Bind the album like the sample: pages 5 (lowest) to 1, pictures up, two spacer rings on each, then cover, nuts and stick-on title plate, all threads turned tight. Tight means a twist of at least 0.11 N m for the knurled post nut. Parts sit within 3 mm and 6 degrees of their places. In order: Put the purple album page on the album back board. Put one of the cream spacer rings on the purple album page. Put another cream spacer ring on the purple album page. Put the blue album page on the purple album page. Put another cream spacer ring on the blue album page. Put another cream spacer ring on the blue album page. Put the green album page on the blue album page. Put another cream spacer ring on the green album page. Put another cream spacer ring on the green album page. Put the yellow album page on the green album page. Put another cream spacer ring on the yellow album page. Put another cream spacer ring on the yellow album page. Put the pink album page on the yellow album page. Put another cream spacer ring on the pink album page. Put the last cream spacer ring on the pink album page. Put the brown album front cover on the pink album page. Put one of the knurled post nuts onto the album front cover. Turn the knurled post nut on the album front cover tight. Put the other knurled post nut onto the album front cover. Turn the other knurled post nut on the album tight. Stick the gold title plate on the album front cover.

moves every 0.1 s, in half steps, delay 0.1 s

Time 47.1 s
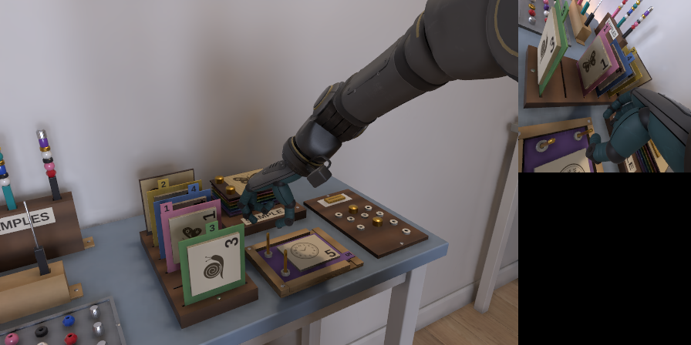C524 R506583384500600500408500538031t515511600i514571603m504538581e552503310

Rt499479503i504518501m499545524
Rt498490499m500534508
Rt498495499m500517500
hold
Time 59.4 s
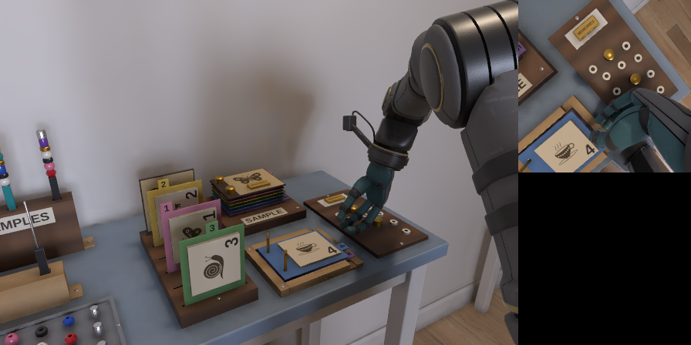C524 R540588394430559460547580537013t513526604i518552606m503552605e549513328

R503488509534440499500i500500499
R503488509537440499500m501501500
R503488509537440499500
R502490508536440497500
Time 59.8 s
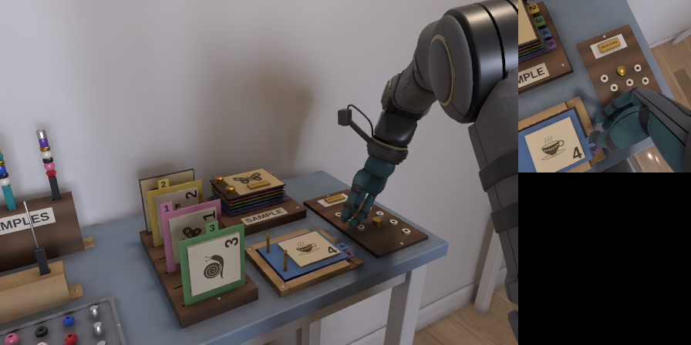C524 R541586396445569452530570565014t513526604i518552605m503552605e550511326

R503490507532446500500
R503492507524456500500
R504492505517470500500
hold
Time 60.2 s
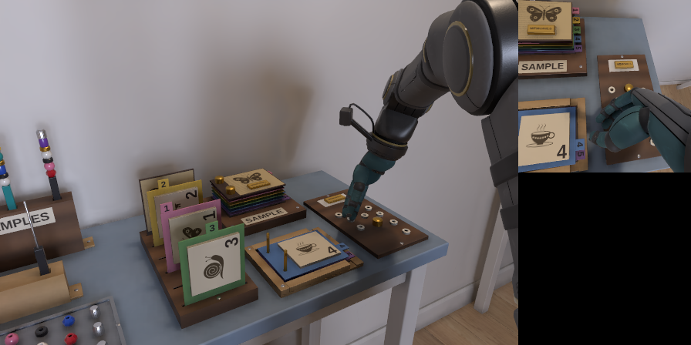C524 R542585397460578451508556582014t513526604i518552605m504553605e552510324

hold
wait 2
Rt500499501i500502501m500499500
Rt499491502i499511503m500494497
Rt499479502i497524502m501485481
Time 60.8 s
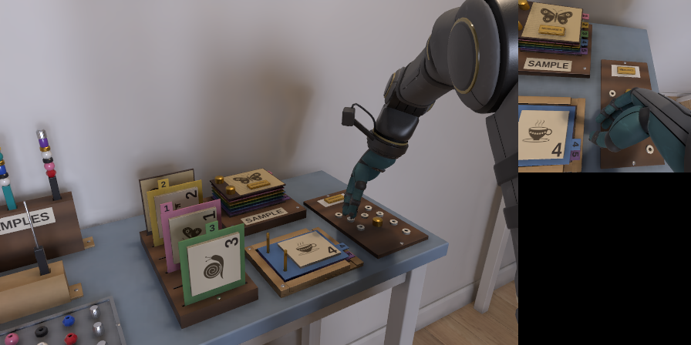C524 R542585397463579451505554584015t513525605i518554606m504552605e552510324

Rt500470499i496531498m501485467
Rt501472497i496525496m502490467
Rm501498477
hold
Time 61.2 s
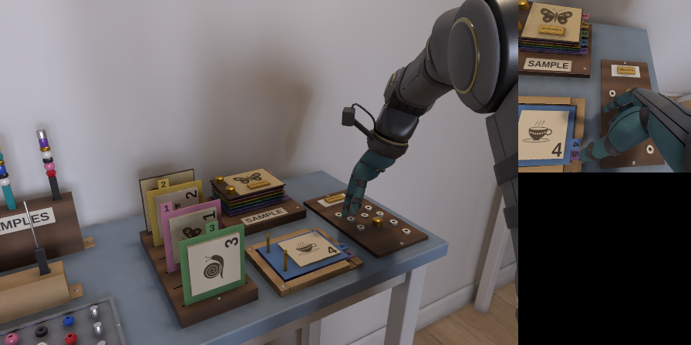C524 R542585397463579451505554584053t513495605i514586605m505536570e552510324

Rm500501495
hold
R499500502504494501500t500508500i500495501
R501502503510484499500t500511497i500490498
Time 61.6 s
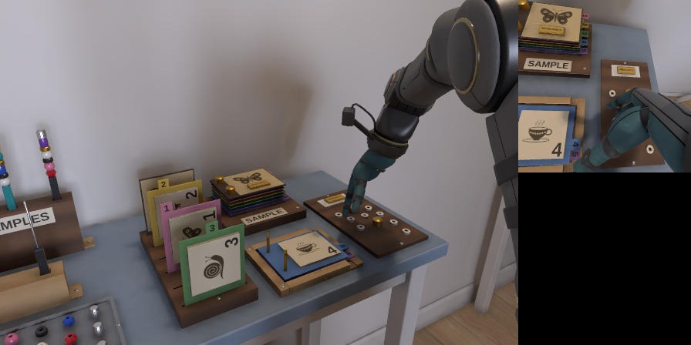C524 R542585397463579451505554584060t513490603i513588604m505537563e552510324

R502502504517470500500t500513493i500489495
R504504505524458500500t500513488i500488488
R503504507532448500500t500511489i500489488
R504506508534444499500t500511493i500490492
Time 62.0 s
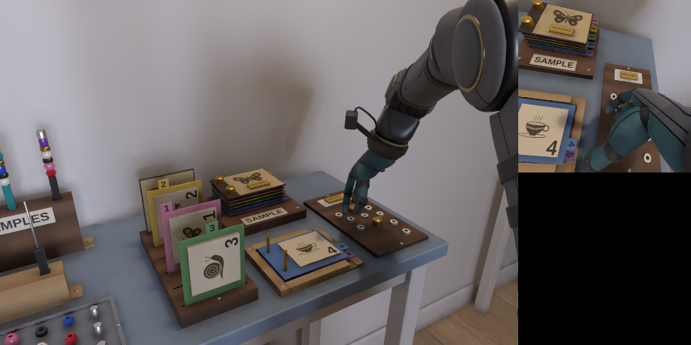C524 R543586398471584454490546588034t513507595i513572597m505537563e554509323

R508508510536442497500t501510497i501490497
R510510509536442497500t501506499i501495500
R510510509534440499500i500495500
R510510509536440500500i501495500
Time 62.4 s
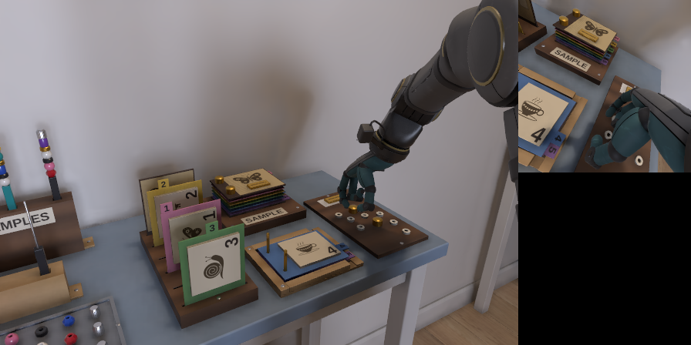C524 R544587400486592465461528588019t514517591i514562592m505537563e556508322

R512510511534440499500
R513510509536442497500t500501500
R513510509536442497500t500503500i500499500
R512508508534442499500t500501499i500498499m500500499
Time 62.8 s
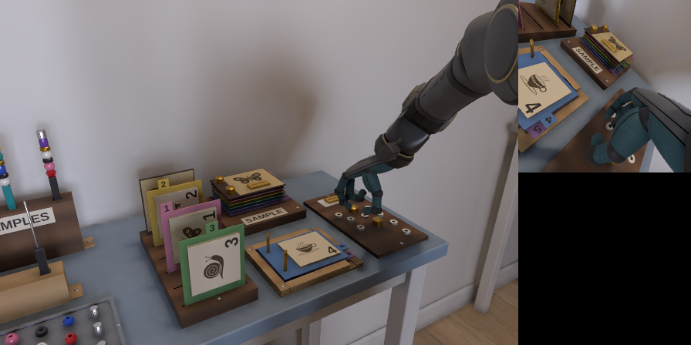C524 R547589402496598481433512573016t514519591i515557591m505537563e560509323

R512506508532448500500t500501500i499500500m499500500
R509504508524458500500t500501500i500499500m500499500
R508504506517472500500t500503499i500497499m500500499
R504502505510484499500t500501500i500501500m501500500
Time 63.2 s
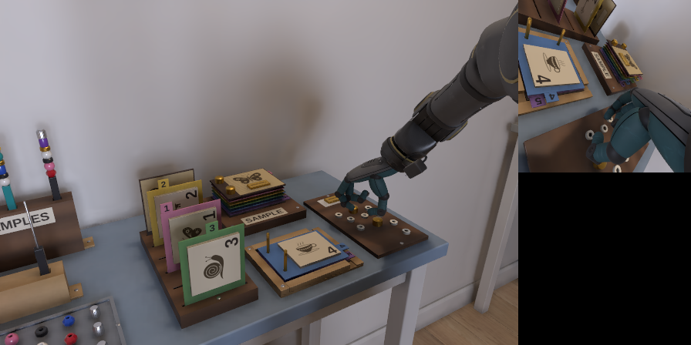C524 R549590403500600497415501553013t514521590i514556591m505536562e563510324

hold
Rm500500501
hold
hold
